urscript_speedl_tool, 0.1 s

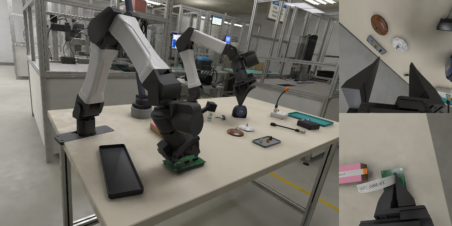R 111 287 585, 45 83 33, 58 1 -81, 0. L 352 217 991, 32 81 -49, 36 37 85, 75. Camera 330, 3 29 96, 100 -10 0

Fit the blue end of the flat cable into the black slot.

speedl(in_tool([-0.004, -0.006, 0.008, 0.04, 0.01, 0.03]), a=5) # right
rq_move(255) # right
speedl(in_tool([0.000, 0.000, 0.000, 0.00, 0.00, 0.00]), a=5) # left
rq_move(0) # left
